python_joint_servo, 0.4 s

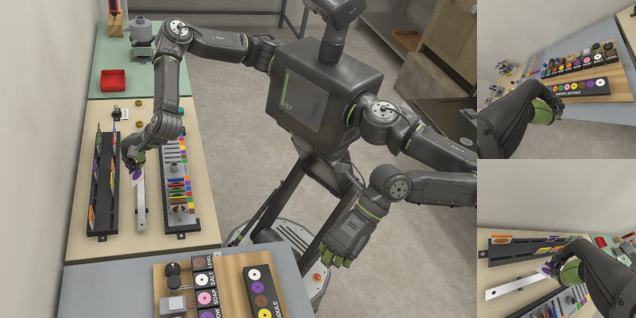R joints 108 21 -120 85 -99 94 -48, 552 -197 150, 0 -2 -100, 30 -95 2, 0, tips 16 39 124, 24 54 125, 6 54 125, -10 40 59, -21 40 53. L joints 72 96 -62 132 -106 66 -139, 383 364 206, 1 0 -100, -100 0 -1, 0, tips 15 -42 124, 24 -50 125, 6 -50 125, -10 -42 60, -22 -40 55. Torso joints 446. Base. Camera 920 558 947, -53 -51 -67, -75 66 9
right.servo_j([1.892, 0.368, -2.099, 1.476, -1.722, 1.646, -0.842])
right.gripper.move(0.000)
right.move_thumb(0.016, 0.039, 0.124)
right.move_index(0.024, 0.054, 0.125)
right.move_middle(0.006, 0.054, 0.125)
right.move_ring(-0.010, 0.040, 0.059)
right.move_little(-0.021, 0.040, 0.053)
left.servo_j([1.260, 1.670, -1.090, 2.299, -1.843, 1.159, -2.433])
left.gripper.move(0.000)
left.move_thumb(0.015, -0.042, 0.124)
left.move_index(0.024, -0.050, 0.125)
left.move_middle(0.006, -0.050, 0.125)
left.move_ring(-0.010, -0.042, 0.060)
left.move_little(-0.022, -0.040, 0.055)
torso.move(0.446)
base.move(0.000, 0.000, 0.000)

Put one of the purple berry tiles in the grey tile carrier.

right.servo_j([1.916, 0.324, -2.105, 1.510, -1.394, 1.844, -0.309])
right.move_thumb(0.016, 0.049, 0.121)
right.move_index(0.023, 0.049, 0.123)
right.move_middle(0.006, 0.049, 0.122)
right.move_ring(-0.010, 0.041, 0.057)
right.move_little(-0.021, 0.040, 0.052)
left.servo_j([1.262, 1.669, -1.088, 2.300, -1.840, 1.161, -2.433])
left.move_thumb(0.015, -0.044, 0.123)
left.move_index(0.023, -0.049, 0.125)
left.move_middle(0.006, -0.049, 0.124)
left.move_little(-0.021, -0.040, 0.055)
torso.move(0.445)
